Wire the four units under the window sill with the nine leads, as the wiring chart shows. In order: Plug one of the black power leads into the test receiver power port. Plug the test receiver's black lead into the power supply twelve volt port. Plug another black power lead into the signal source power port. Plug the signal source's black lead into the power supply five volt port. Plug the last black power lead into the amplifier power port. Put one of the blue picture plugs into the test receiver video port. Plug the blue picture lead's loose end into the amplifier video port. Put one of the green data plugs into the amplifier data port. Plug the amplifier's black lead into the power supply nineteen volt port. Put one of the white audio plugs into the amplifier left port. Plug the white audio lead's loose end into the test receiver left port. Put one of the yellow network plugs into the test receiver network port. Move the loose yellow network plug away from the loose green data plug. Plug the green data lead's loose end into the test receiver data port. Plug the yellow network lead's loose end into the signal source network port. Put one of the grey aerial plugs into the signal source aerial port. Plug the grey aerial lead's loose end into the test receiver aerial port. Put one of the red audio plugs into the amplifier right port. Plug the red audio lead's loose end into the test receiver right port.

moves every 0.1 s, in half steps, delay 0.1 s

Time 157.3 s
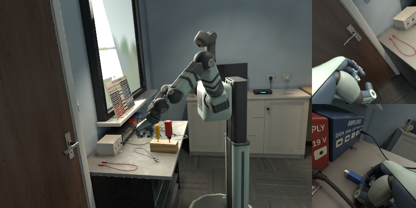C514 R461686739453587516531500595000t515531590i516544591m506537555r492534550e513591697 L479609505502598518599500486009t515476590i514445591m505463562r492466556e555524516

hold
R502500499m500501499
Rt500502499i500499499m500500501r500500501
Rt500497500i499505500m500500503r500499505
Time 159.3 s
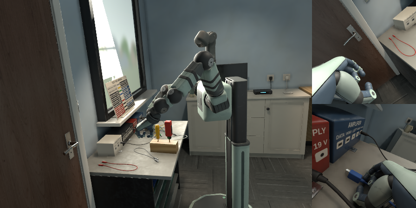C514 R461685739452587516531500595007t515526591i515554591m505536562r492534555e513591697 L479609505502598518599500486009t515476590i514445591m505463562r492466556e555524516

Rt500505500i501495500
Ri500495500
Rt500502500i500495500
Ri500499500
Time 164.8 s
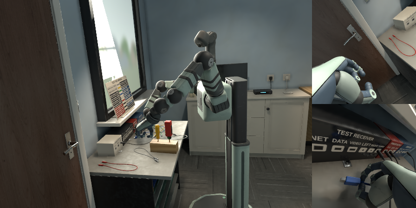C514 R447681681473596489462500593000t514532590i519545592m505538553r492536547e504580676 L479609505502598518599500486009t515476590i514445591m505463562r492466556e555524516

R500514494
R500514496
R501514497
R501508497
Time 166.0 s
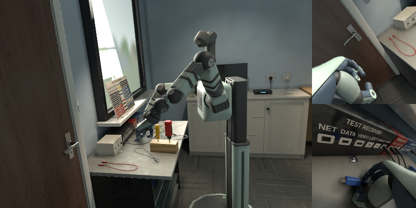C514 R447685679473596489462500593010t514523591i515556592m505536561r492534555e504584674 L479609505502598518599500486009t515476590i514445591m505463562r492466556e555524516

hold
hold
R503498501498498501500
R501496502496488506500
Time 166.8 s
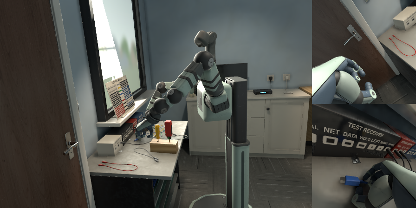C514 R446684679469593480447501585011t514523590i514556592m505536562r492534556e506580682 L479609505502598518599500486009t515476590i514445591m505463562r492466556e555524516

R499494503490470513500
R499494503490472513500
R500494500492476512500
R502496499494486507500
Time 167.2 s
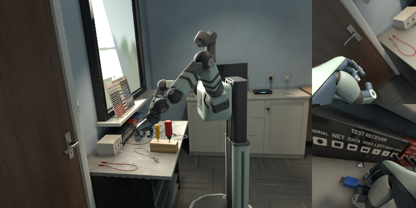C514 R446683678467589468431500572011t514523590i514556592m505536562r492534556e508579687 L479609505502598518599500486009t515476590i514445591m505463562r492466556e555524516

hold
hold
hold
R502502499500492500500t500501500i500499500
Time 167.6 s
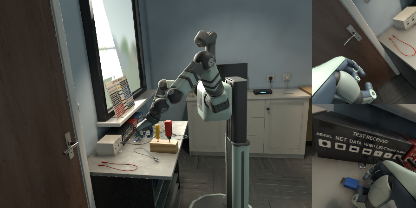C514 R446683678466587463427500568011t514523590i514556592m505536562r492534556e509579689 L479609505502598518599500486009t515476590i514445591m505463562r492466556e555524516

R503504497500482500500t500504499i500496499m500500499r500500498
R503504497500480500500t500501500i500499500m500501500r500500499
R504504499498480501500t500503499i500497499m500500499
Rt500499500i500501500m500500501r500500501
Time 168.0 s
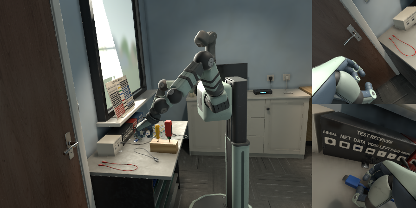C514 R446684677471587460419500558008t514525590i515554591m505537562r492534555e509580690 L479609505502598518599500486009t515476590i514445591m505463562r492466556e555524516

R502500499501496502500
hold
R502498499500500500500
Rt500501500i500499500
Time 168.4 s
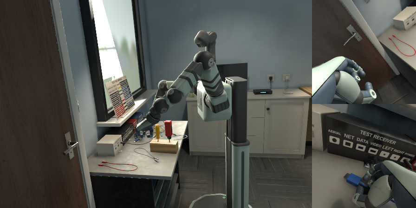C514 R446684677472587459417500555009t514524590i515555591m505536563r492534555e509580690 L479609505502598518599500486009t515476590i514445591m505463562r492466556e555524516

Rt500504500i500496500
hold
Ri500495500
Rt500499500i500499500
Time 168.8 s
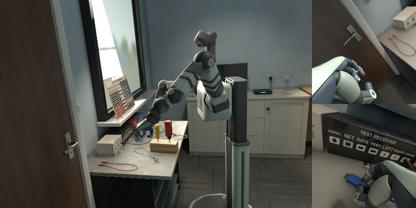C514 R446684677472587458417500555006t514526590i515553592m505536563r492534555e509580690 L479609505502598518599500486009t515476590i514445591m505463562r492466556e555524516

Rt501502499i501497498m500500498r500500499
Rt501505498i501495497m500500497r500500497
hold
Rt500506497i501494497m500500497
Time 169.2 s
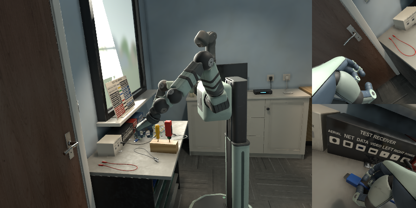C514 R446684677472587458417500555006t515526591i515552592m505537561r492534554e509580690 L479609505502598518599500486009t515476590i514445591m505463562r492466556e555524516

Rm500500497r500500498
Rt500504498r500500498
Rt500502500i500498500m500500497r500500498
Rt500497502i500502502m500500505r500500504
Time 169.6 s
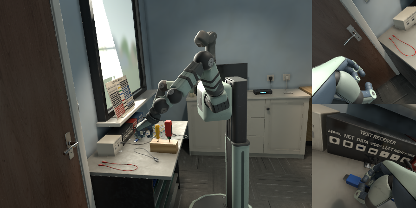C514 R446684677472587458417500555000t515531588i516547589m505537557r492534551e509580690 L479609505502598518599500486009t515476590i514445591m505463562r492466556e555524516

Rt500499501i500500501m500500504r500500503
Rt500503499i500496499m500500501r500501500
Rm500500497r500500498
Rt500501501i500501501m500500502r500500502
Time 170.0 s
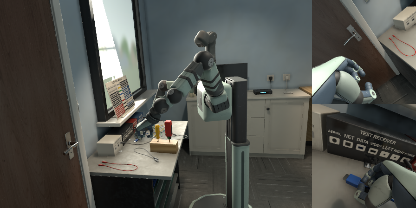C514 R446684677472587458417500555000t515531589i516546590m506536559r492534552e509580690 L479609505502598518599500486009t515476590i514445591m505463562r492466556e555524516

Ri500500501
Rt500503499i500498499m500500502r500500501
Rt500504498i500496498m500500497r500500498
Rt500502499i500498499m500500497
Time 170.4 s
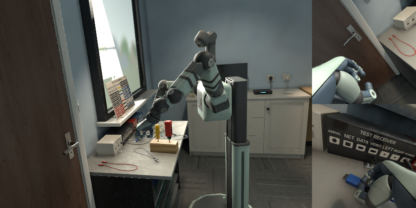C514 R446684677472587458417500555000t515531590i516547591m506536560r492534554e509580690 L479609505502598518599500486009t515476590i514445591m505463562r492466556e555524516

Rm500500497r500500498
Rr500500498
Rm500501498
Rr500501498
Rt500503499
R503492501i501497499m500500499
R503482501t501504498i501496498m500500498r500501498
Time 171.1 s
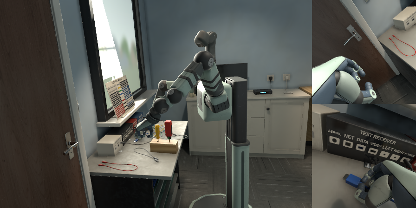C514 R446684677472587458417500555000t515531590i516547591m506537557r492535550e509580690 L479609505502598518599500486009t515476590i514445591m505463562r492466556e555524516

R501470502
R503460501t501505498m500500498r500501498
R502456499i500495498m500501498
R500456500t500505498r500500499
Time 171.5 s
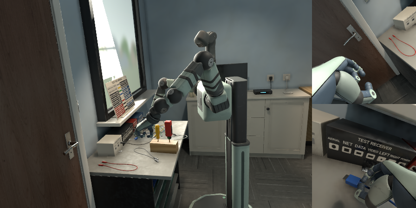C514 R446678677472587458417500555000t515531590i516546591m506537555r492536548e510575691 L479609505502598518599500486009t515476590i514445591m505463562r492466556e555524516

R501470502
R503488501i501495497
hold
hold
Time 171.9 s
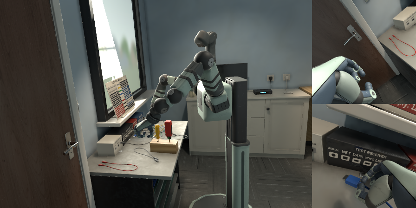C514 R446672677472587458417500555000t515532590i516546592m506538553r492536547e512569692 L479609505502598518599500486009t515476590i514445591m505463562r492466556e555524516

R503500501
R504498505 B500501501
R506498510500502500500 B501502502
R507498512 B502503503
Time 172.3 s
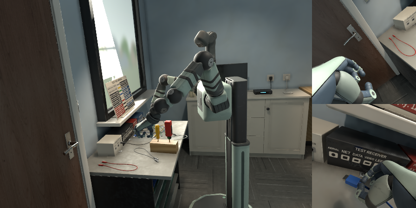C514 R446672678472587458417500555000t515532590i516546592m506538553r492536547e512569692 L479609505502598518599500486009t515476590i514445591m505463562r492466556e555524516

R509498518 B502505504
R511498522500502500500 B502506505
R515498526 B503507506
R515498533500504500500 B503508508
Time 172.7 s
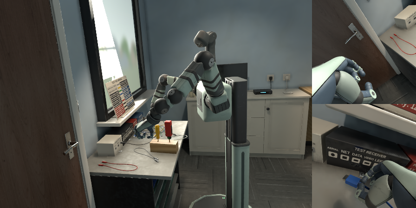C514 R446672678472587458417500555000t515531590i516546592m506538553r492536547e511569691 L479609501502598518599500488009t515476590i514445591m505463562r492466556e555524512

R517498536 B503509508
R517498538501504502500 B504510509
R519498542501504502500 B505511510
R520498546500504500500 B505512511
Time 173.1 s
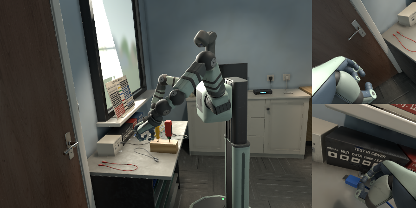C514 R446672678472587459417500556000t515531590i516546592m506538553r492536547e510569689 L481609495502598518600500490009t515476590i514445591m505463562r492466556e556524508

R524498549500504500500 B505513511
R525498550500504500500 B505513512
R526498554500506500500 B505514513
R526498554500506500500 B505515513
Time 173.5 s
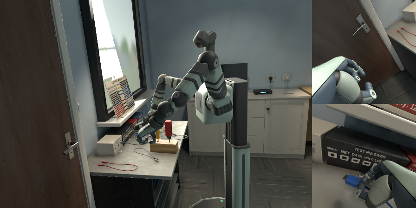C514 R446672678472587458417500555000t515531590i516546592m506538553r492536547e509568685 L483609484501598518600500494009t515476590i514445591m505463562r492466556e558524499

R527498556500506500500 B506515513
R528498558500506500500 B506515513
R528500558500504500500 B506515514
R526498561500504500500 B506516514
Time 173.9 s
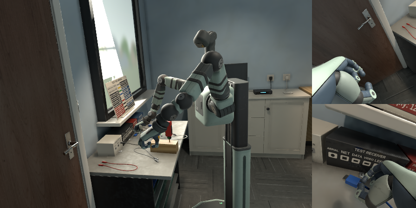C514 R446672678472587458417500556000t515531590i516546592m506538553r492536547e508569681 L485609473500598518600500498009t515476590i514445591m505463562r492466556e560524491

R526496559500506500500 B506515514
R528498560500506500500 B506515514
R528498558501506502500 B505515513
R528498558501506502500 B505515513
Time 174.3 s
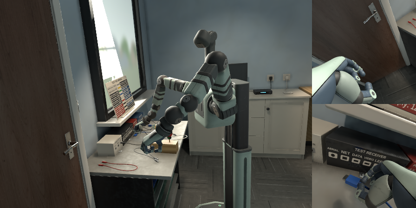C514 R446672678472587458417500555000t515531590i516546592m506538553r492536547e508569677 L489609461500598518600500503009t515476590i514445591m505463562r492466556e563524483

R525498552500504500500 B506514513
R525498552500504500500 B506514513
R523498551500506500500 B505514512
R523498547500506500500 B505513511
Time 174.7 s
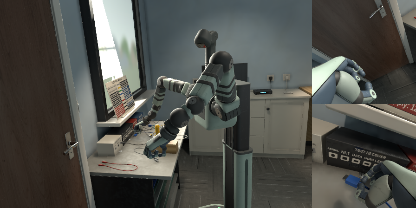C514 R446672677472587458417500555000t515531590i516546592m506538553r492536547e508570673 L492609452499598518600500506009t515476590i514445591m505463562r492466556e565524477

R522498545500504500500 B504512510
R519498542500504500500 B504511510
R517498538 B504510509
R518500534500502500500 B504509508
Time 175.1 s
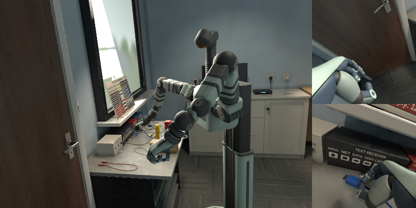C514 R446672677472587458417500556000t515531590i516546592m506538553r492536547e507572667 L496609442498598518600500510009t515476590i514445591m505463562r492466556e568524469

R514498529500504500500 B503508507
R513498527 B503507507
R513498521 B502505505
R511498517501502502500 B501504504
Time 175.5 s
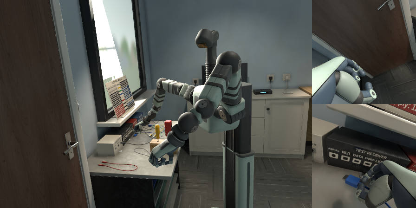C514 R446672677473587458417500555000t515531590i516546592m506538553r492536547e507573665 L498609437498598518599500512009t515476590i514445591m505463562r492466556e569524466

R507498512 B501503503
R503498507 B501502502
R501500504
hold
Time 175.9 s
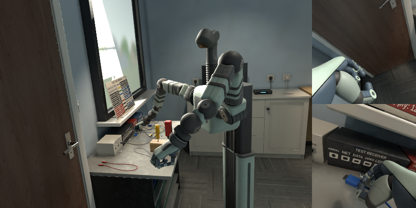C514 R446672677472587458417500555000t515531590i516546592m506538553r492536547e507573663 L499609435498598518599500513009t515476590i514445591m505463562r492466556e570524465

hold
hold
R503498507500518504500
R503498514499538507500
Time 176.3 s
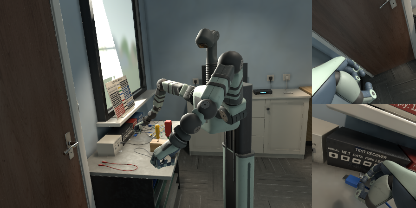C514 R446673678471586459418499557000t515531590i516546592m506538553r492536547e507573664 L499609435498598518599500513009t515476590i514445591m505463562r492466556e570524465

R503498514499552509500
R503498512500562511500
R502498510502566510500i501494497
R501500508504564511500t500507497
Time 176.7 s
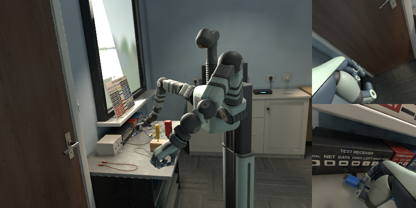C514 R445673681450583475449495586000t515532590i516546592m506538553r492536547e508571664 L499609435498598518599500513009t515476590i514445591m505463562r492466556e570524465

R500500506504560511500t501507496i502493496
R501500504506556509500t501508495i502492495e494540502
R500498506505554507500t501508496e457538474
R496498506507554506500t501509496e435538444
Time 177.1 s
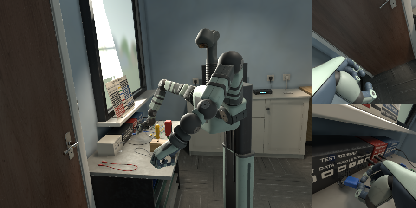C514 R445673683440580500487490599000t515532590i518546592m506538553r492536547e509576665 L499609435498598518599500513009t515476590i514445591m505463562r492466556e570524465

R494502500507550506500i499495498
R493508492504536505500
R494510490503520501500i499494497
Rt502507496
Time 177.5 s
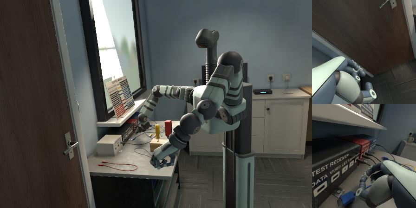C514 R443673684440576524522487597000t514535589i517543591m506538553r492536547e497584655 L499610435498598518599500513009t515476590i514445591m505463562r492466556e570524465

hold
hold
Rt502505497i501495497m500500499r500501499
R502498499500498500500t501502499i500497499
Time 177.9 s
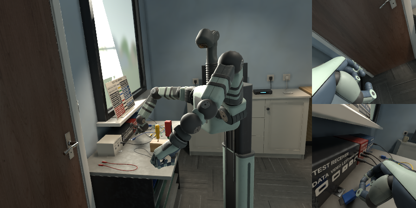C514 R442674684441576527525486596000t514535590i516543591m506538553r492536547e495586652 L499609435498598518599500513009t515476590i514445591m505463562r492466556e570524465

R502500506499484496500t501499500i500501500m500499501r500500501
R504500511497466493500t501494501i499507500m500499503r500499504
R508500514494452491500t501490501i499511500m500499508r500497508
R509502516494446490500m500499505
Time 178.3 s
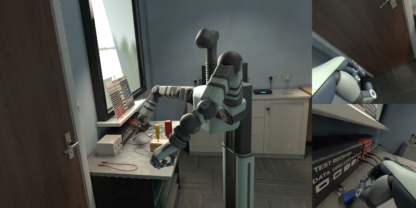C514 R442674684441578518512486598000t514533590i516545591m506537554r492536548e499583657 L499609435498598518599500513009t515476590i514445591m505463562r492466556e570524465

R508504514493442488500t500494500m499500505r500499505e545468536
R505504513493438488500m499500504e527476519
R503502514493438488500m500500503e508484503
R501500514495438487500
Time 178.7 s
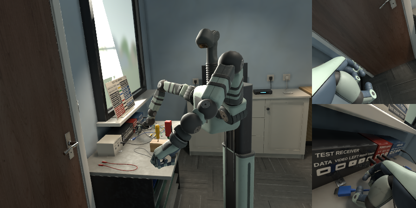C514 R444676687446584489469492595008t515524590i515554591m505537561r492534555e508576665 L499609435498598518599500513009t515476590i514445591m505463562r492466556e570524465

R503500512496448491500
R504500509495460493500
R504500505497478497500
hold
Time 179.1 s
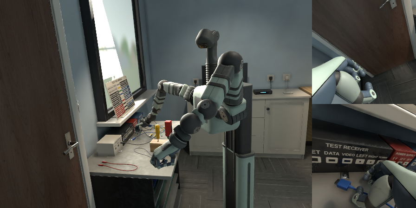C514 R444677689462587468435499576009t515524590i515555591m505536562r492534555e509577665 L499609435498598518599500513009t515476590i514445591m505463562r492466556e570524465

hold
R502496499500500500500
R502498499
R498502494
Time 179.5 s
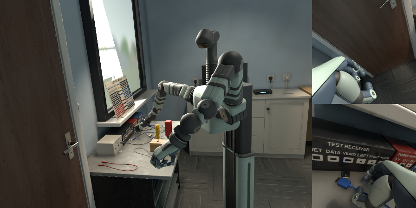C514 R444677689463587466432500574009t515524590i515555591m505536562r492534555e509578666 L499609435498598518599500513009t515476590i514445591m505463562r492466556e570524465

R493510488
R491514484502502499500
R492514486
R494514490
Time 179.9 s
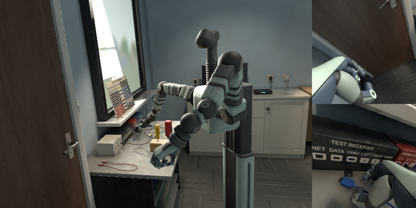C514 R443679687463587467433500574009t515524590i515555591m505536562r492534555e508579665 L499609435498598518599500513009t515476590i514445591m505463562r492466556e570524465

R498514494
R499514496
R499514496
R499510496
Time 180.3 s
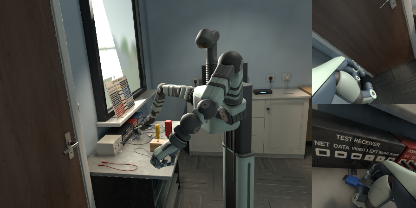C514 R441683685463587467433500574009t515524590i515555591m505536562r492534555e506584664 L499609435498598518599500513009t515476590i514445591m505463562r492466556e570524465

R501504497
hold
hold
Rt500503500i500497500
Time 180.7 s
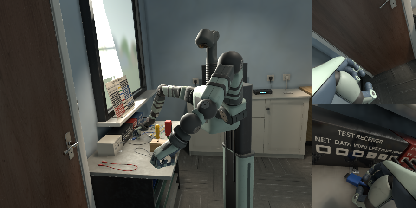C514 R441684685463587467433500574009t515524590i515555591m505536562r492534555e506584664 L499609435498598518599500513009t515476590i514445591m505463562r492466556e570524465

Rt500505500i500495500
hold
Ri501495500
Ri501495500
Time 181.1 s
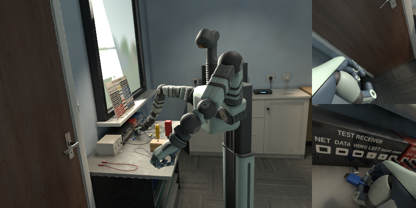C514 R441684685463587467433500574002t515528590i515550592m506536562r492534555e506584664 L499609435498598518599500513009t515476590i514445591m505463562r492466556e570524465

Rt500501500i501495500
Rt500502500i500495500
Rt500503500i500495499
Rt500499500i500499500
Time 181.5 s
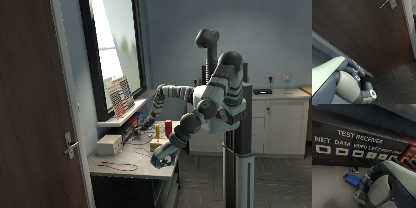C514 R441684685463587467433500574000t515530591i516545592m506536562r492534555e506584664 L499609435498598518599500513009t515476590i514445591m505463562r492466556e570524465

Rt500503498i500497498
Rt500506497i501495497m500500498r500500497
Rt501505498m500500497
Rt501505498
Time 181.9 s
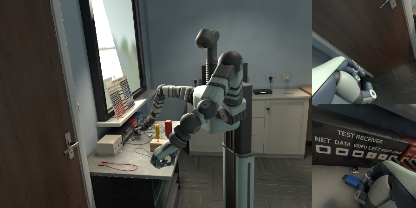C514 R441684685463587467433500574000t514530591i516544592m506537560r492534553e506584664 L499609435498598518599500513009t515476590i514445591m505463562r492466556e570524465

Rt501504498i501496498m500500497r500500498
Rt500503499i500497499m500500497r500500498
hold
Rr500501499
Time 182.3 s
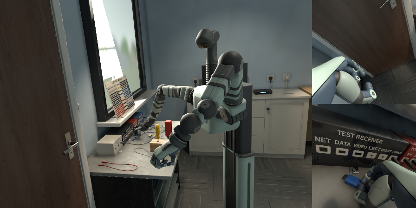C514 R441684685463587467433500574000t514530591i516544592m506537557r492534551e506584664 L499609435498598518599500513009t515476590i514445591m505463562r492466556e570524465

Ri501497498
hold
hold
hold
